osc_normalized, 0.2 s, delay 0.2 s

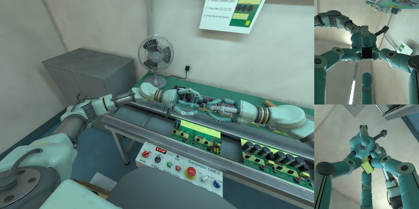R 511 -5 334, 2 98 -19, -97 -3 -26, 19, tips 0 -18 146, 15 9 146, -14 8 146. L 510 48 328, 1 -100 1, 71 0 -71, 49, tips 0 32 146, 28 -16 146, -28 -16 146. Base. Head 22 42. Camera 104 74 672, 68 26 -68, 38 -93 3

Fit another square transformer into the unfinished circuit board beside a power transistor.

[0.000, 0.000, 0.000, 0.000, 0.000, 0.000, 0.95, 0.000, 0.000, 0.000, 0.000, 0.000, 0.000, 0.000, 0.000, 0.000, 0.001, -0.003, -0.005, 0.000, 0.000, 0.000, 0.30, 0.000, 0.000, 0.000, 0.000, 0.000, 0.000, 0.000, 0.000, 0.000, 0.000, 0.000, 0.000, 0.000, 0.000]
